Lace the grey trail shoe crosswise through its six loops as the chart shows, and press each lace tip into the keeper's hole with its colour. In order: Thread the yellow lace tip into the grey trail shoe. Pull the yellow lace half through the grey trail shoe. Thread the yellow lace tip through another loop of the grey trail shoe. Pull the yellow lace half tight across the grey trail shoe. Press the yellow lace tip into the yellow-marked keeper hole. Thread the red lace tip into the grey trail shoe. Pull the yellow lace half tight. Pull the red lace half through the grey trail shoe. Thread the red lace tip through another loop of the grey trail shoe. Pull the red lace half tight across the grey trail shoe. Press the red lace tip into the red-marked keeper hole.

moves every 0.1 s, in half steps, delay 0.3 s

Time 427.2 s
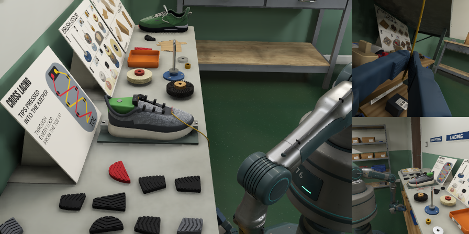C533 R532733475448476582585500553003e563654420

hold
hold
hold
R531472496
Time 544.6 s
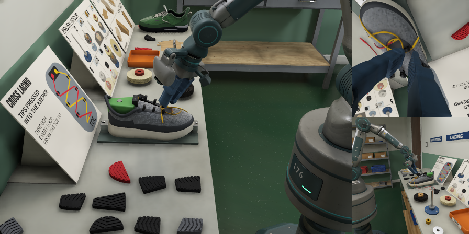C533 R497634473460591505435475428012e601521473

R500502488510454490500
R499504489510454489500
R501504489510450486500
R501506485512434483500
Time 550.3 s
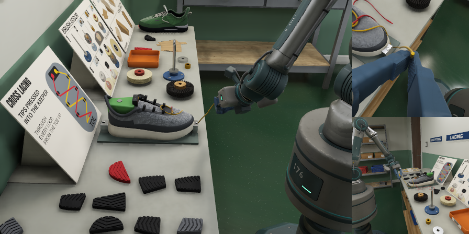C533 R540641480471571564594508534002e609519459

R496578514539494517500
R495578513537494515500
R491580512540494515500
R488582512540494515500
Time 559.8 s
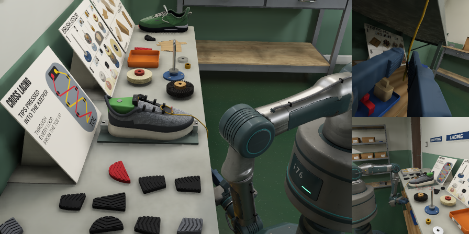C533 R529701488448476582585500553007e549624428

hold
hold
R535474494
R564448488499500502500
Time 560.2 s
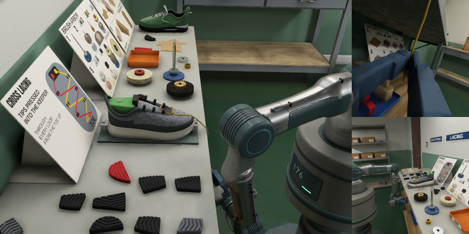C533 R529701488448476582585500553003e549624428

R556424490493506503500
R532410499488514504500
R514398505484520506500
R508394506482522506500
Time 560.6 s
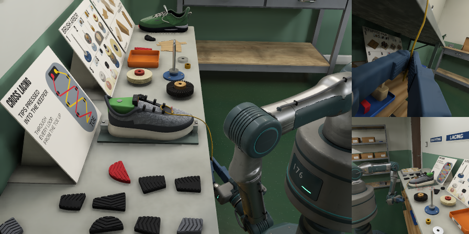C533 R537694486448476582585500553003e551620424

R507392507483522506500
R506392508484520505500
R504398507482520505500
R501406508479524507500
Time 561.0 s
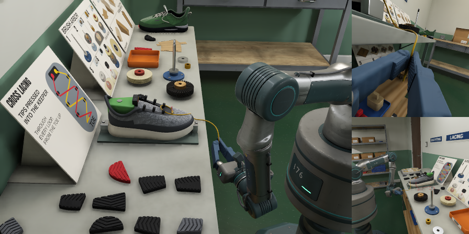C533 R540673487460485591591509541003e555592422

R498416512469536510500
R494422518458550514500
R491428518452556515500
R490434517450556515500
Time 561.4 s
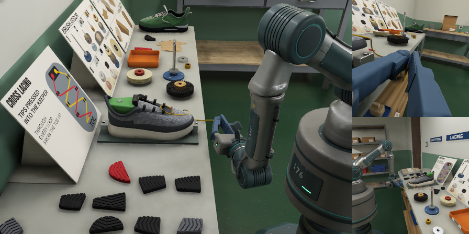C533 R541652489477499597596517523003e565562430

R488442513449556515500
R487446510449556516500
R481454508449556515500
R475458506450556514500
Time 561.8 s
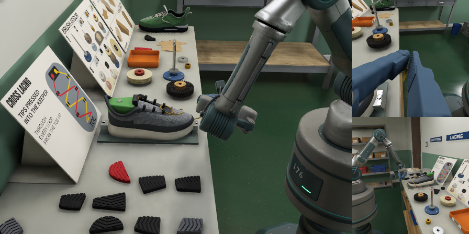C533 R539638492516535592593527474003e578539449

R466466502449556514500
R458470497448556515500
R449474493450556515500
R443476487451554513500
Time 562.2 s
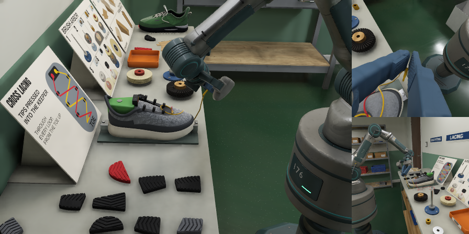C533 R534629493544568559569517430003e583531464

R438484481458548512500
R435490475465540510500
R427496462471532508500
R418502455478524507500
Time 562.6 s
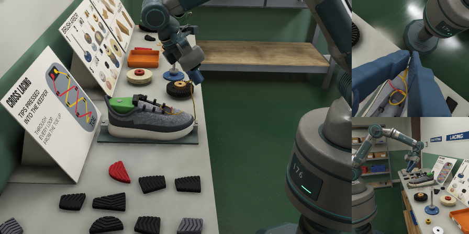C533 R523624491550585515539494408003e579534477

R428516450484518505500
R450532450487516503500
R487552453491510502500
R518568459
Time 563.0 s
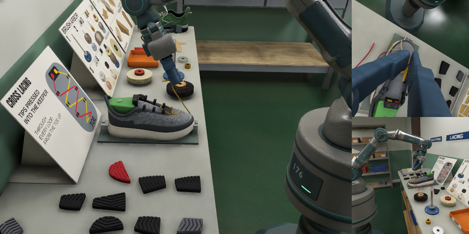C533 R504623483544588482515473405003e569543483

R526564469
R516550483
R508526494
hold
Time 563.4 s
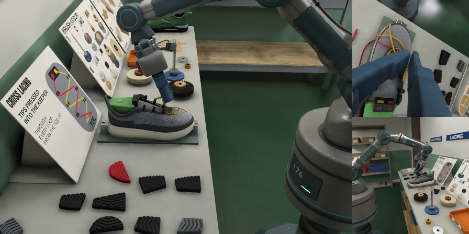C533 R502634474542587475510468406003e565547482

R502498499
hold
hold
hold
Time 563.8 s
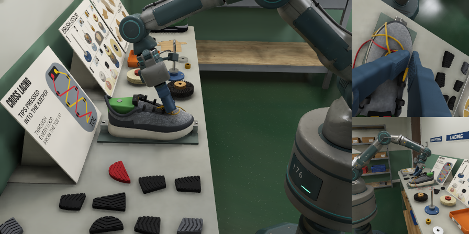C533 R503639473542587475510468406003e564548481

R505496497
hold
hold
hold
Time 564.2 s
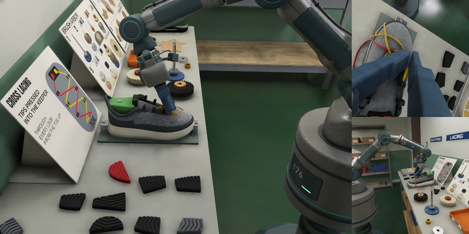C533 R503639473542587475510468406003e564548481

R497500497
R489502495
R484504496499502504500
R482504496496504509500
R487502493490504506500
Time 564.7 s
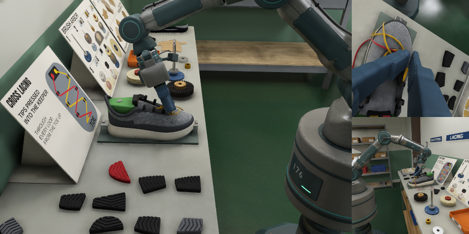C533 R502640473542587475510468406003e564548481

R493500494484502500500
R497498497488502499500
hold
hold
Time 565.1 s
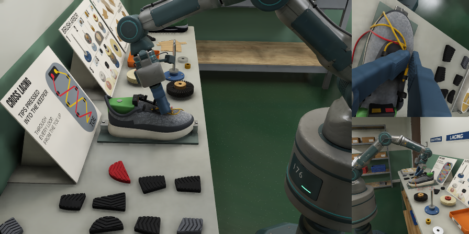C533 R498640472538587470509464407003e563550482

hold
R499496496496508499500
R495496493492516498500
R497496495494512499500
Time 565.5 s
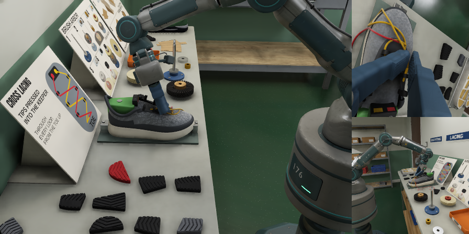C533 R498640472538586466508460409003e562551484

hold
hold
hold
R502496498
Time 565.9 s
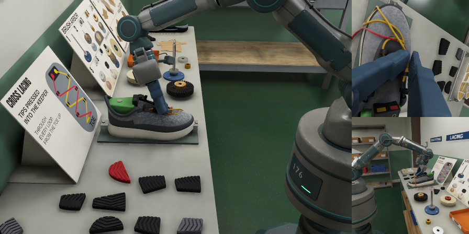C533 R497640471536584460501457410003e562551485

hold
hold
R500496498500500502505
hold
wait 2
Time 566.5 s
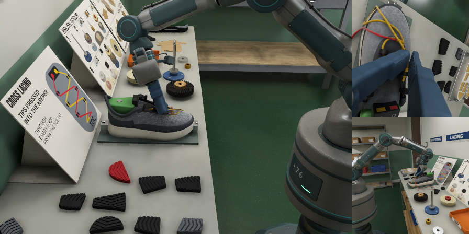C533 R497640471536584460501457410003e562551485

hold
hold
hold
hold
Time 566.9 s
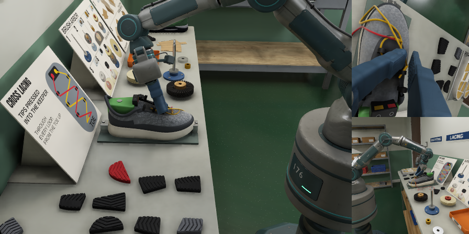C533 R497639470536584460501457410009e562551485

R502502502502500500503
R502502502502500500503
R502502502500500500503
R503502505500500500503
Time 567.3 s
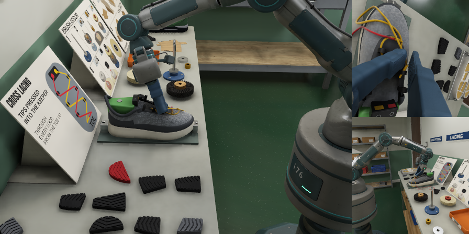C533 R497640470536584460501457410009e562551485

R504502503500500500503
R504496501500500500503
R504490499500500500503
R510484500504496501497
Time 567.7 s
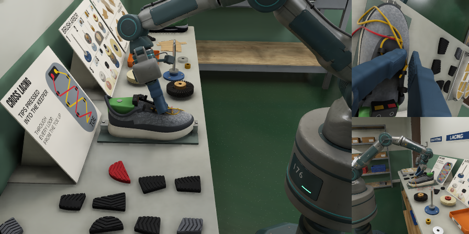C533 R497639470536585460501457410009e562551485

R518480501507490505500
R528486505514480511500
R535496511521468516500
R538502515524462520500
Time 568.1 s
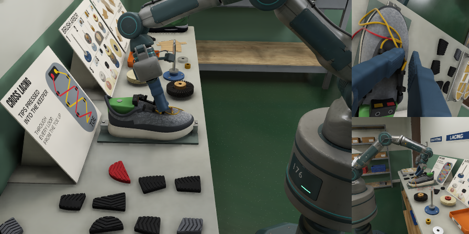C533 R498638471536585462503458409012e563550484

R537504517525462522500
R526500511518474515500
hold
R500498500502498501500
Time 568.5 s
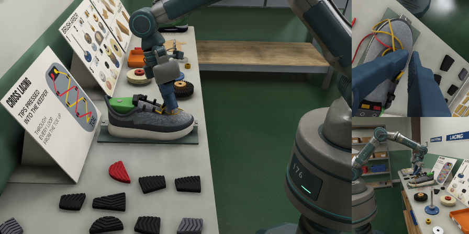C533 R505638473531594483529474408006e571541479

hold
R503498499500500500507
hold
hold
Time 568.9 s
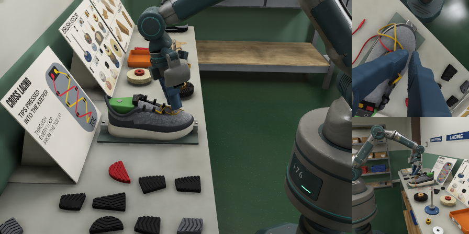C533 R506638474527596491538481410006e576537477

hold
hold
hold
hold
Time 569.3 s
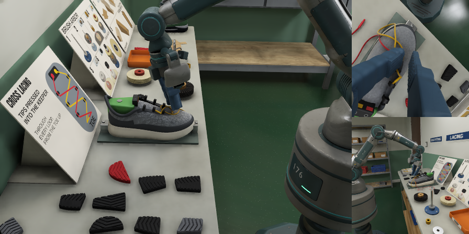C533 R506638474527596491538480410013e576537477

hold
hold
hold
hold
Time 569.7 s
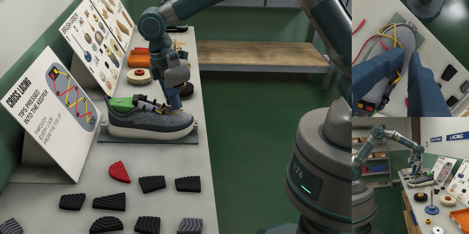C533 R506638474527596491538480410013e576537477

R496494500512486492500
R488490503524470482500
R484490501529464479500
R485490503528464479500
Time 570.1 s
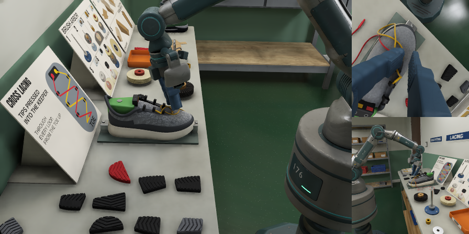C533 R506638474527596491538480410013e576537477

R486486503528464480500
R485488504527466480500
R492498504520476486500
R502508504510488493500
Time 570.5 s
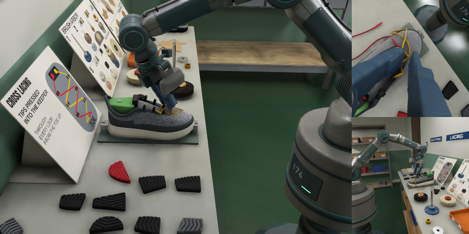C533 R502636475540589520559491420013e567545470

R510512507
R513514507
R511516506
R510516504
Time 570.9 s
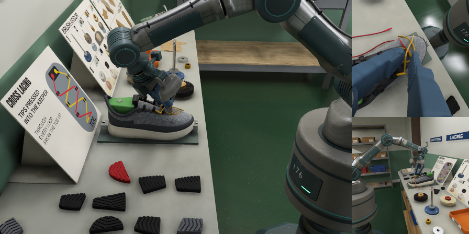C533 R501636476544582536570494429013e562551465

R506508503
R504500502
hold
hold
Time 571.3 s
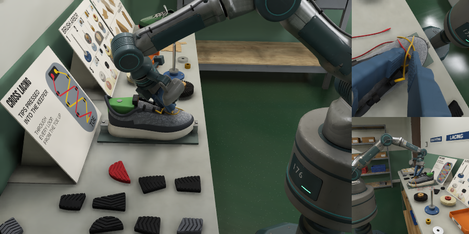C533 R502640478544583536570494429013e562551465

hold
hold
R500498503
R497498506
hold
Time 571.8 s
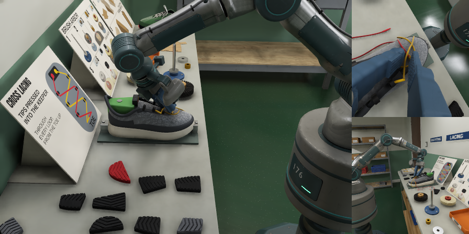C533 R503640478544583536570494429013e562551465

hold
hold
hold
hold
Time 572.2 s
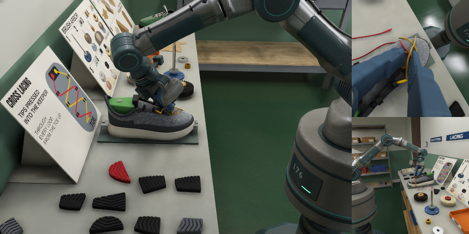C533 R502640479544583536570494429013e562551466

R501498499501500501487
hold
hold
hold
hold
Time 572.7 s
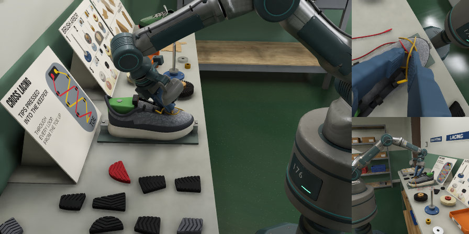C533 R502640479543583536570494429013e562551465

hold
hold
R509496497493516501500
R511496495486534503500
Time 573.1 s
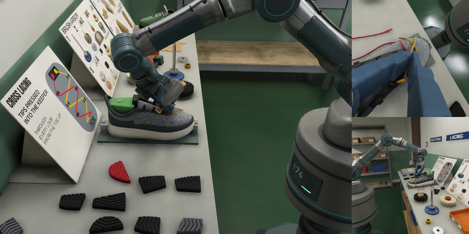C533 R502640479543583536570495429001e562551465

R511496494482540502500
R509496492482540500500
R509496492481542498500
R508498491481542500500
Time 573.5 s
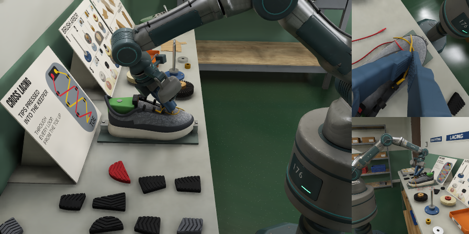C533 R503640478546584527561492421001e562551468

R506498490481542501500
R504498487481540502500
R501498487484538502500
R500496489485536501500
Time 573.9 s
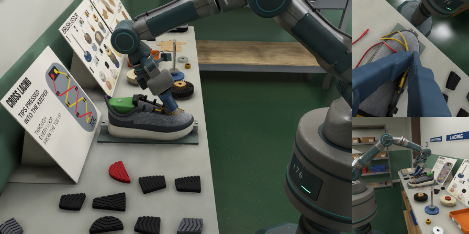C533 R504640476551586497531478407001e561552475

R494494490487532501500
R494496490492526500500
R497498493496514501500
R501496496
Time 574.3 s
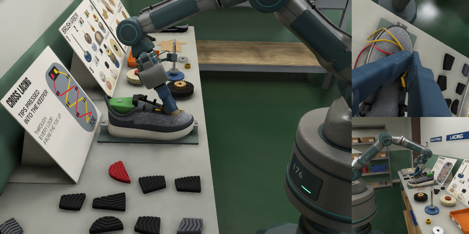C533 R504640474546585473504467406001e562550482

hold
R502498498500500500500
hold
R506498497
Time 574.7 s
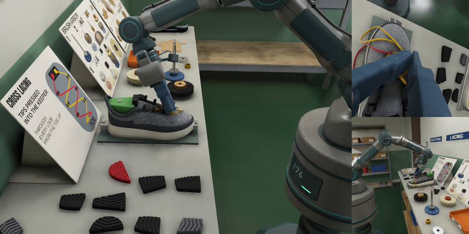C533 R503640473543584467496465406001e563550484

R511496495500500502500
R513496495500500504500
R511496495500500504500
R509496493500500504500
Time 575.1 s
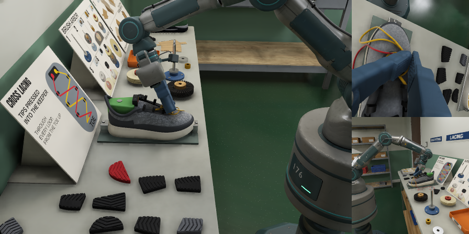C533 R503640473543584466496465407001e563550484

R509498493
R507498495500500502500
hold
hold
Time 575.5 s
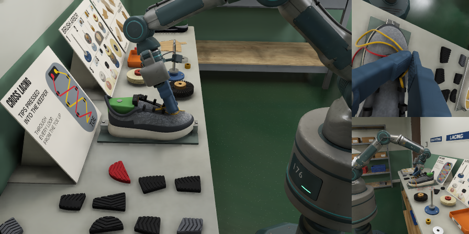C533 R505640472541585466497464407001e565547483

hold
hold
hold
hold
